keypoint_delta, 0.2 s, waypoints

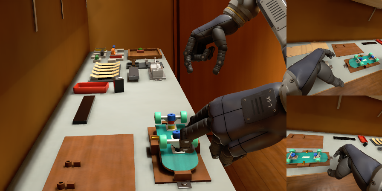R 135 190 955, -16 91 -39, -92 0 39, 30, tips 15 16 124, 15 78 125, 6 44 74, -10 40 66, -21 39 60. L 111 210 540, -3 71 71, 100 0 4, 92, tips 15 7 124, 24 -100 125, 7 -100 126, -10 -40 66, -22 -39 59. Base. Camera 331, -1 26 97, 100 3 0

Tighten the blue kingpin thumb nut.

R501500501504500497496500501t500500500m500500499r500500500l500500500 L500500500504500499495500499t500500500i500500500r500500500l500500500 B500500500
